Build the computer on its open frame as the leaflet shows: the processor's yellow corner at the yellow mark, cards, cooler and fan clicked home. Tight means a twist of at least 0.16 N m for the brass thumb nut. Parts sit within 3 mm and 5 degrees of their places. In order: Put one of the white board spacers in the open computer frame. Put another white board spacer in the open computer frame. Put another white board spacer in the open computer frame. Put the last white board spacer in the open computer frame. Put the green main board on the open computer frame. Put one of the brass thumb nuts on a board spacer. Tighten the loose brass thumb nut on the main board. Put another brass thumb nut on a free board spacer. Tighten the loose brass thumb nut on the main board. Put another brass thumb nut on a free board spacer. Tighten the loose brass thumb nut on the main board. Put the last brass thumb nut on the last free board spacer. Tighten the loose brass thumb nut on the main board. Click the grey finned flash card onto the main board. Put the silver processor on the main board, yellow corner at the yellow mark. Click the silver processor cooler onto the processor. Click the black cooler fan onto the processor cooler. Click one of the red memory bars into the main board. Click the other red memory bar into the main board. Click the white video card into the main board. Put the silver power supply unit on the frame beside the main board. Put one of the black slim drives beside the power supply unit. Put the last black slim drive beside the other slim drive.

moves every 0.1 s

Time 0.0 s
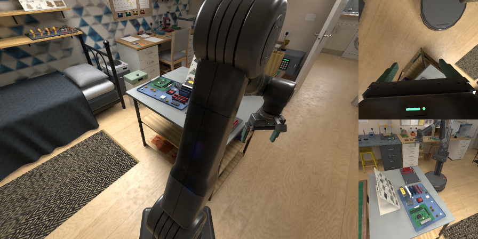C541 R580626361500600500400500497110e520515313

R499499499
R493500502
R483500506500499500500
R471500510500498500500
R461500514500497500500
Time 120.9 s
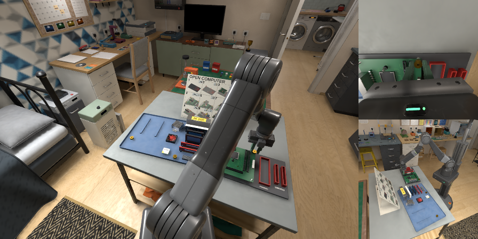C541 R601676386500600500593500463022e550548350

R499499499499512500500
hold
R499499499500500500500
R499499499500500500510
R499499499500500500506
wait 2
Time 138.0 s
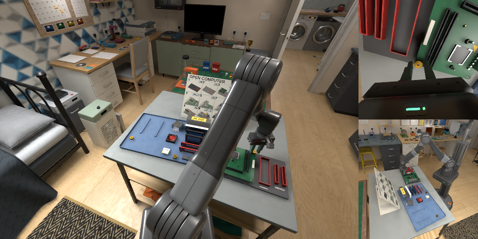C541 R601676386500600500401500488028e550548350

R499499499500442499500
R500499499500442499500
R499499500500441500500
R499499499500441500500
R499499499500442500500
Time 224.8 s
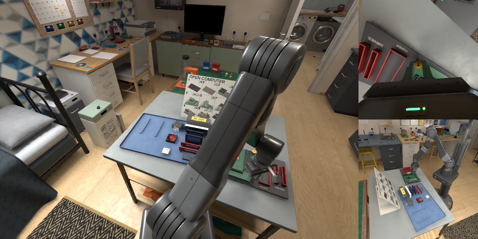C541 R585677347500600500401500484021e547534334

R500499500500559500500
R500499500500558500500
R500499500500558500500
R500499500500559500500
R500499500500559500500
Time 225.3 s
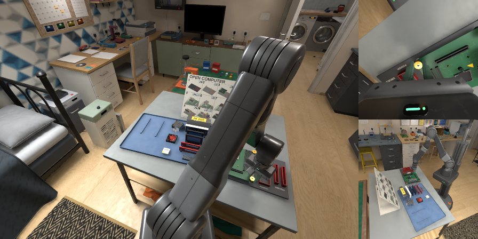C541 R585677347500600500441500581021e548534334

R500499500500558500500
R500499500500558499500
R500499500500559499500
R500499500500559499500
R500499500500558499500
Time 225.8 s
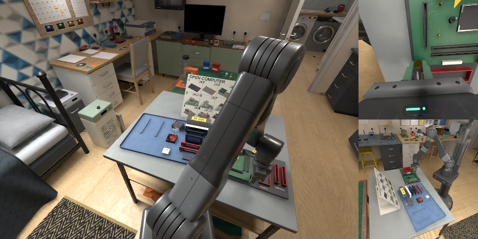C541 R585677347500600500546500589021e547534334

R500499499500558499500
R500499499501559500500
R500499499501559500500
R500499499500558500500
R500499499500558500500
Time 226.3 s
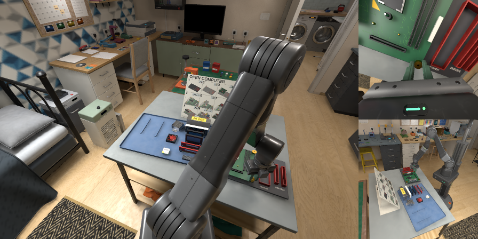C541 R585677347500600500600500509021e548534333

R500499499500555500500
R499499499500534500500
R499499499500512500500
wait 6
R499499498
hold
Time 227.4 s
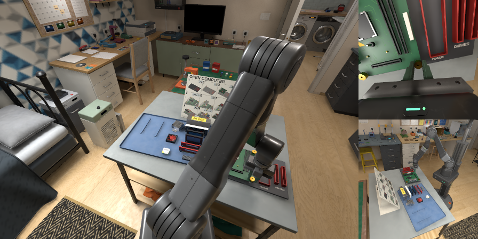C541 R585677347500600501586500448021e547534333

hold
R499499498500500500510
R499499498500500500508
hold
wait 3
R499499500500487499500
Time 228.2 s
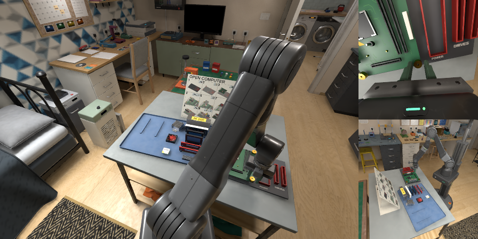C541 R585677347500600501587500450031e547534333

R499499500500465499500
R499499500499450500500
R499500499499446500500
R499500500500445500500
R499499500500445500500
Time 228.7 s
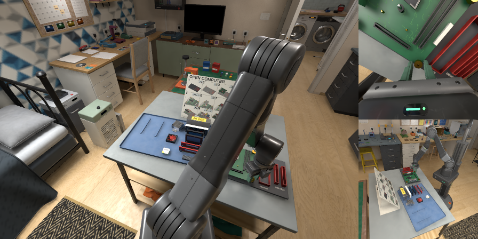C541 R585677347500600500591500541029e547534334

R499499499500445500500
R499499499500445500500
R500499499500445500500
R500499500500444500500
R499500500500444500500
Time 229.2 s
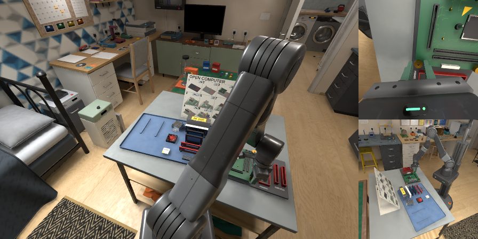C541 R585677347500600500509500600029e547534333

R499500499500445500500
R499499499500445500500
R499499500500445500500
R499499500500445499500
R499500499500445499500
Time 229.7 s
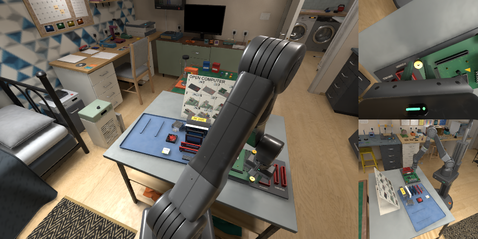C541 R585677347501600501419500558029e547534333

R499499499500445500500
R499499499499445500500
R500499500500444500500
R499500500500444500500
R499500499500457500500
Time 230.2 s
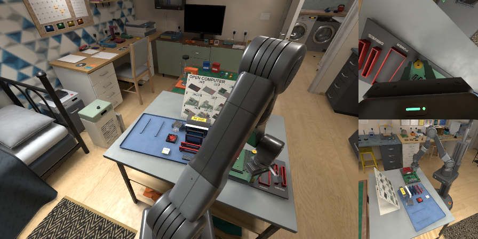C541 R585677347500600500408500460029e547534333

R499499499500480499500
hold
R499499500500500500500
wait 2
R499500499500500500472
hold
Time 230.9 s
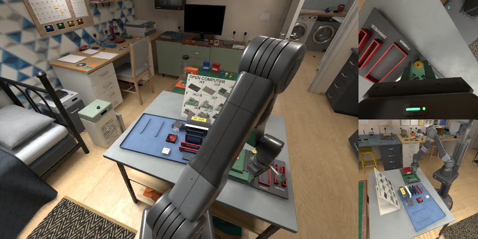C541 R585677347500600500413500452029e547534333

hold
R500499500
hold
hold
R499499500500513500500
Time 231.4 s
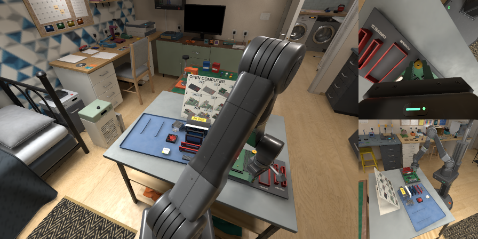C541 R585677347500600500411500454022e547534333

R499499500500535500500
R499499500500550500500
R499500500500554500500
R500500500500555500500
R500499500500555500500
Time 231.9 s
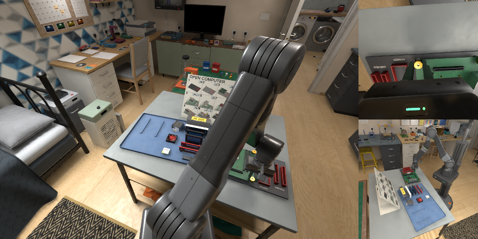C541 R585677347500600500411500545022e547534334

R500499500500555500500
R500500500500556500500
R500500500500556500500
R500499500500555499500
R500499500500552499500
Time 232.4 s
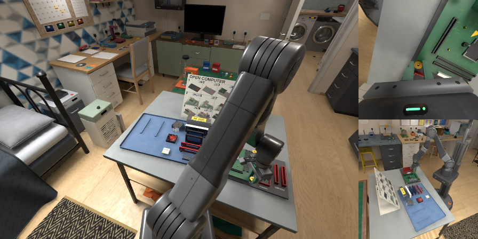C541 R584677347500600500493500600022e547534334

R500499499500545499500
R500499499500538499500
R500499499500534500500
R500499499500530500500
R499499499500526500500
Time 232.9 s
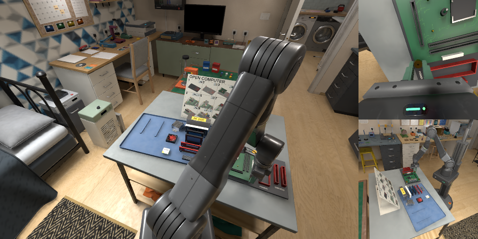C541 R585677347500600500557500582021e547534334

R499499500500522499500
R499499500500518499500
R499499500501513500500
hold
R499499500500502500500
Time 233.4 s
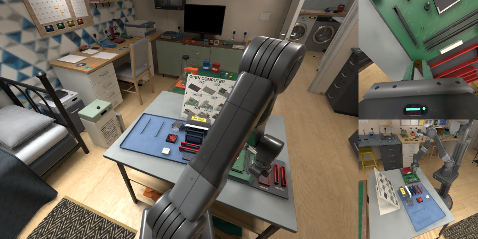C541 R585677347500600500574500567021e547534334

hold
hold
R499499500500514500500
R499499500500525500500
R499499500500519500500
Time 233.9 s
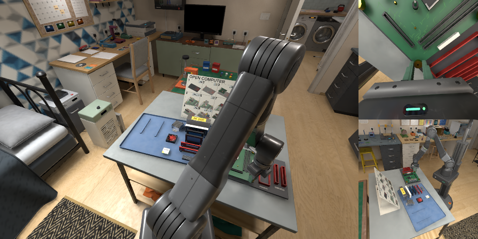C541 R585677347500600500587500550021e547534334

hold
hold
hold
R499499500501515500500
R499499500501526500500
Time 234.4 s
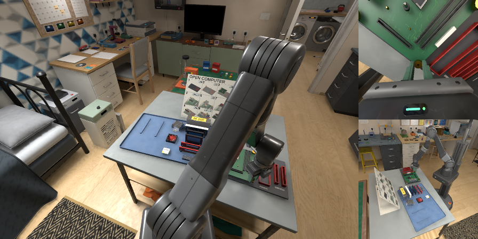C541 R585677347500600500594500535021e547534334

R499499500500519500500
hold
R500499499500503499500
hold
hold
R499499499500501500513
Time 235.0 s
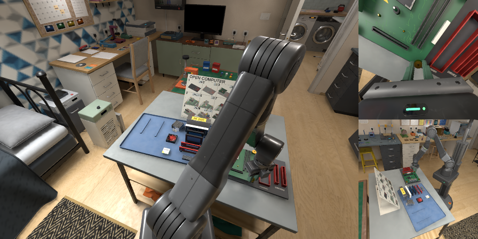C541 R585677347500600500597500525021e547534334

hold
hold
hold
R499500500
hold
hold
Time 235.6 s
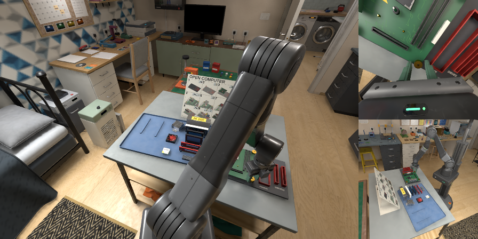C541 R585677347500600500597500524034e547534334

hold
R499489499
R497479500500498500500
R488474504500488500500
R477475510500476500500
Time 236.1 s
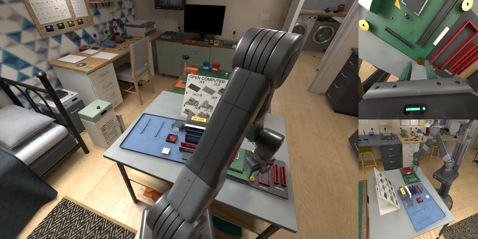C541 R581668348500600500593500536034e542529330

R465484516500465500500
R457494520500457500500
R453499521500453500500
R452499521500451500500
R452500521500451501500
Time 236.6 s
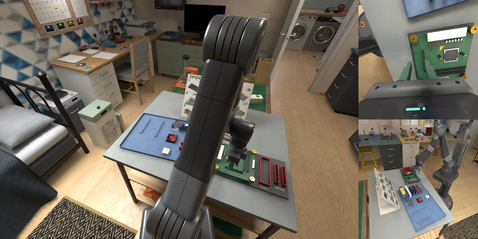C541 R558665359501600500535500594034e526524333

R453500522500452501500
R453500521500452501500
R452499521500451501500
R452499521501451500500
R453500521501451500500
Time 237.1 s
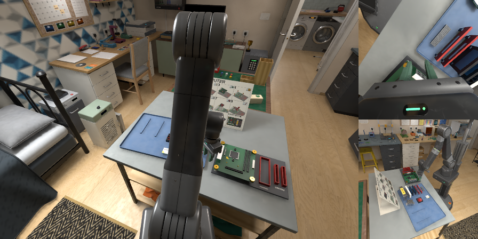C541 R532665371501600500447500584034e510523338

R453502521500452501500
R455505521500455501500
R463514517500463501500
R474524512500472500500
R486526506500484500500
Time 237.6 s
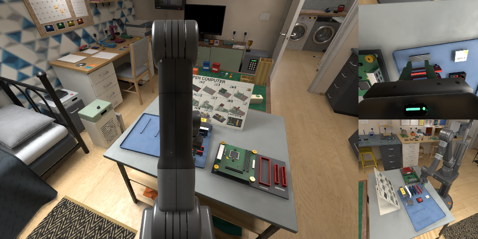C541 R513673380501600500405501531034e498528346

R495521502
R499512500
hold
hold
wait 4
R501500499
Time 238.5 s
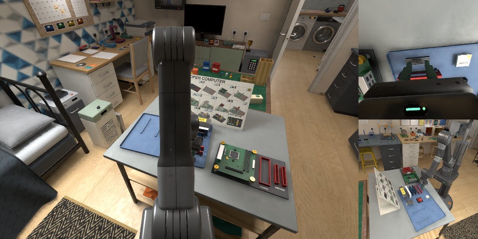C541 R512678380500600500404500529034e497532352

hold
hold
hold
R500499500500499500540
R500499500500499500540
R500499499500500500540
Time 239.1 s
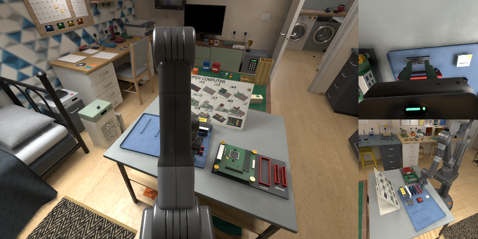C541 R513678381500600500404500529034e497532352

R500500499500500500540
R500500499500500500540
R500499499501500500531
R500499499
hold
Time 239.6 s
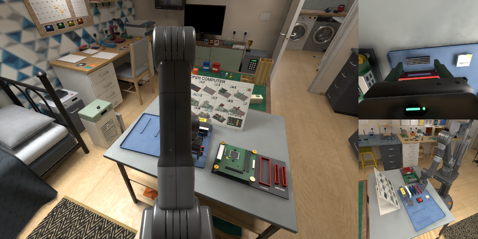C541 R513678381500600501404500529084e497532352

hold
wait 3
R500507499
R501515499499500501500
R501515500
R500510500500500500500
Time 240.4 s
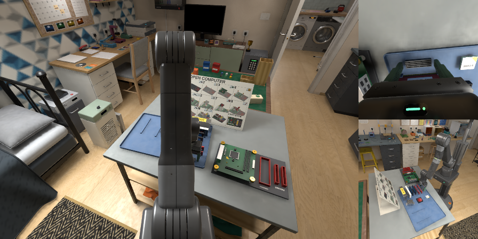C541 R513683381500600499404500529084e497536356

hold
R500501498
hold
hold
R500499500500500500460
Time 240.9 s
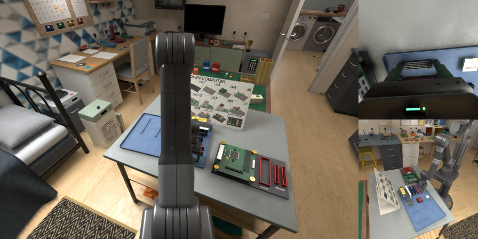C541 R513684380500600500404500528084e497537358

R500499499500500500460
R500499499501500500460
hold
R500499499500500500460
R500500499500500500490
R500500499500500500490
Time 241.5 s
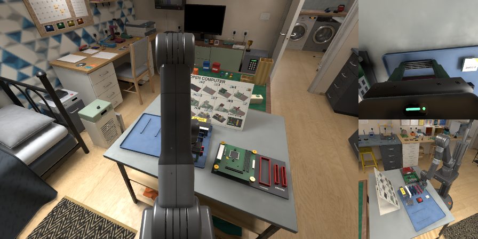C541 R513684380500600500404500528071e497537358

R500499499500500500490
hold
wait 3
R500490499
R500480499
R503470498
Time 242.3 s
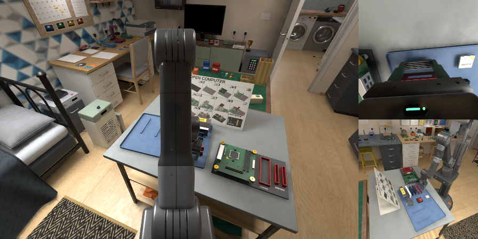C541 R513678380500600500404500528071e497534354

R509464498
R523465494500501500500
R538471490500502500500
R549483488500503500500
R554493487500503500500
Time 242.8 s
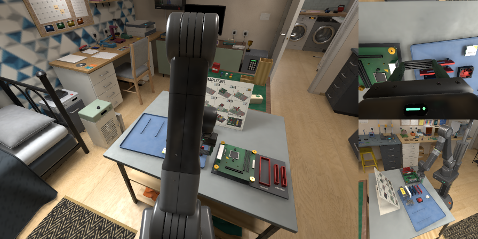C541 R531664376499600500405499532071e506524339

R556499487499503499500
R556500486499504499500
R555501486500504499500
R553502487500503499500
R543509489500502499500
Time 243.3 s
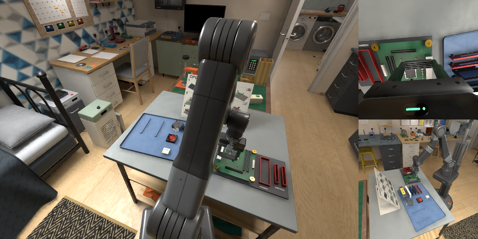C541 R561664370499600500407499537071e524526337

R531517492
R517521495500501499500
R507519498
R501511499
hold
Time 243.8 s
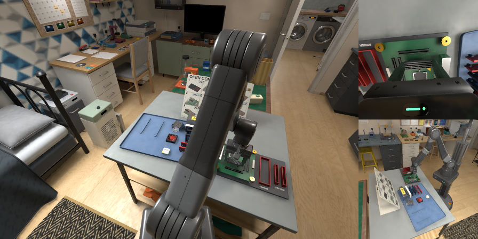C541 R567673368500600500408500538071e533532342

hold
hold
hold
hold
R498499499
hold
hold
R499499500
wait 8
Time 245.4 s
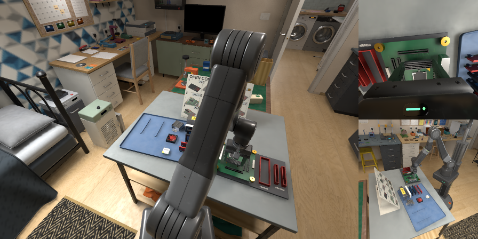C541 R567673368500600500408500539071e532532342

R499504499
R499509499
R499509500
R499505500
R499503499
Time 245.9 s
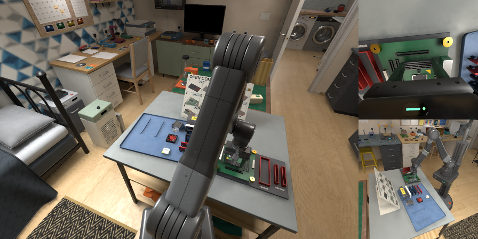C541 R567677368500600500408500539071e534535345

R499503499
R499503499
hold
hold
R499503499
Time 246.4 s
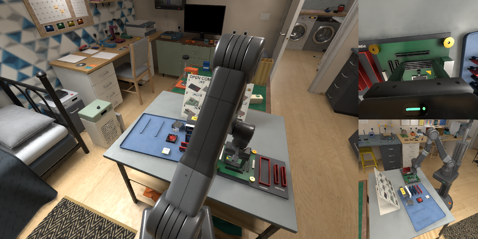C541 R567678368500600500408500539071e534535345

R499506499
R499506499
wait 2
R499504499
R499502499
R499500499
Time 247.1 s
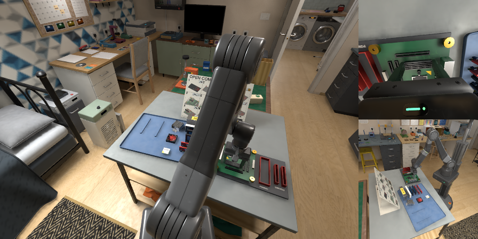C541 R567678368500600500408500539071e534535346

R499498499
R499497499
hold
hold
R499498499
R499500499
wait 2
R499500499500500500510
R499500499500500500509
hold
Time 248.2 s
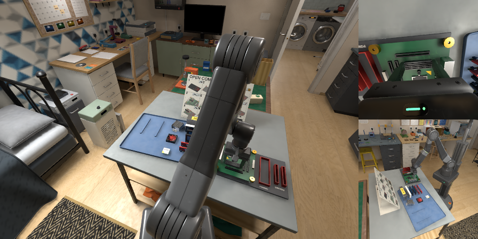C541 R567678368500600500408500539079e534535346

hold
hold
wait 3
R499488500
R498477500500501500500
R492469501500504500500
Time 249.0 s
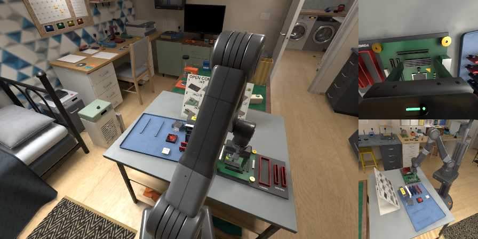C541 R567673368500600500408500539080e532532342

R483468503500508500500
R466480509500516500500
R451495514500523500500
R444503515500526500500
R443504515500527500500
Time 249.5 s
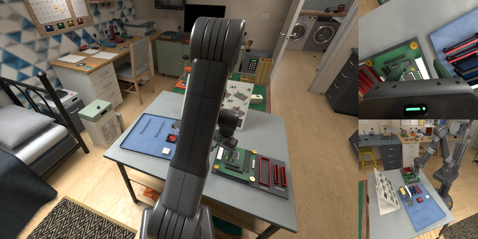C541 R547665374500600500426500567080e517526340

R442505515500527500500
R442506516500527500500
R443506516500527501500
R443506516501527501500
R443506516501527500500
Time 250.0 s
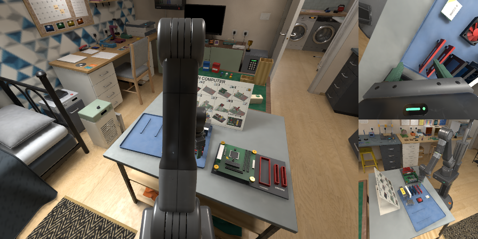C541 R516669382501600499468501595080e499527345

R443506516501527500500
R444505516500526501500
R446505515500525501500
R453508513501522501500
R462512510501518501500
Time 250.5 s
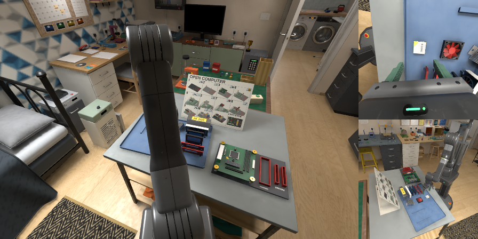C541 R487672391501600500515500599080e481531349

R477515506500511501500
R490516503500505501500
R498511500
hold
hold
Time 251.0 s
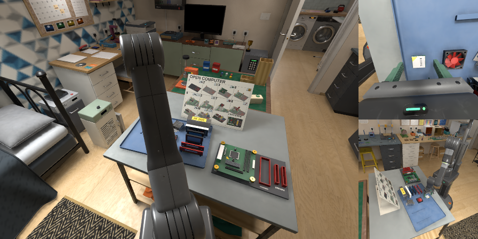C541 R481679392500600499526501597080e476536353

hold
hold
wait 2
R502500499
hold
hold
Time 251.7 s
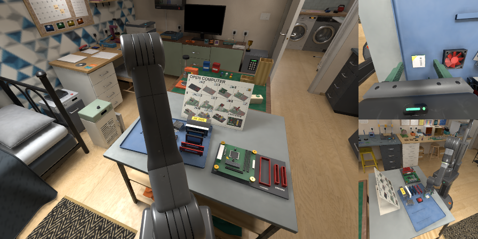C541 R481679392500600499526501597080e477536353

hold
R500499500500500500472
hold
R500499499
hold
hold
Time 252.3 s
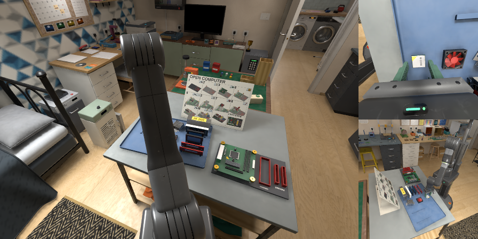C541 R481678392500600499526501597052e477536353

hold
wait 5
R501508500501501500500
R501514500501503499500
R501510499
R500503499
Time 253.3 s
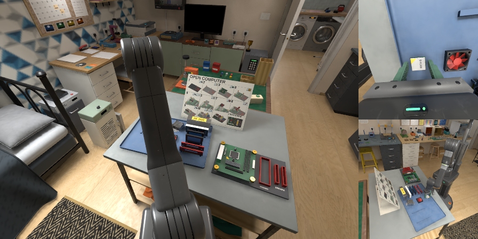C541 R481683393501600500528500596052e476539356

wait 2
R501499499500500500460
R501499499500500500460
R500499499500500501460
hold
R500500499500500500460
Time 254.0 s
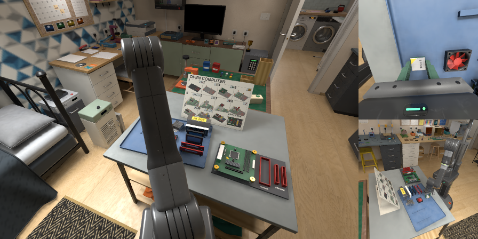C541 R481683393500600500528500596039e476539356

R501500499500500500490
R500499499500500500490
R500499500500500500490
hold
R501500499
